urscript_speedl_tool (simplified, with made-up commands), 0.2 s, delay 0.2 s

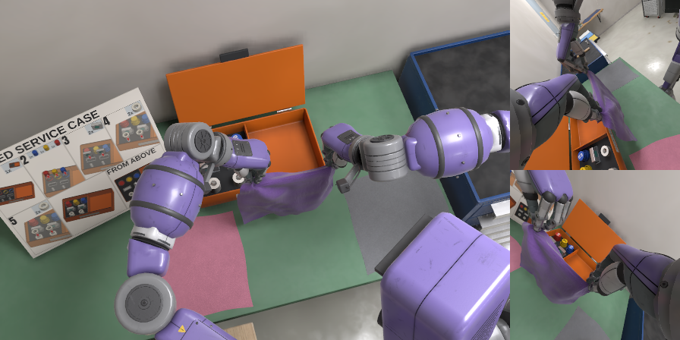R 140 1028 486, -1 100 2, -49 -2 87, 0, tips 14 39 125, 24 48 125, 6 49 126, -10 43 56. L -29 1028 449, 2 100 1, -97 2 -25, 0, tips 15 -40 126, 21 -52 126, 3 -49 127, -13 -47 122. Base. Camera 1300, -2 91 41, 100 3 0

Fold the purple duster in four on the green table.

right: speedl(in_tool([-0.010, 0.022, 0.041, 0.00, 0.00, 0.09]), a=5)
right: rq_move(255)
right: set_thumb([0.000, 0.000, 0.000])
right: set_index([0.000, 0.000, 0.000])
right: set_middle([0.000, 0.000, 0.000])
right: set_ring([0.000, 0.000, 0.000])
left: speedl(in_tool([-0.024, -0.006, 0.010, 0.00, 0.00, 0.00]), a=5)
left: rq_move(255)
left: set_thumb([0.000, 0.000, 0.000])
left: set_index([0.000, 0.000, 0.000])
left: set_middle([0.000, 0.000, 0.000])
left: set_ring([0.000, 0.000, 0.000])
set_base([0.000, 0.000, 0.00])
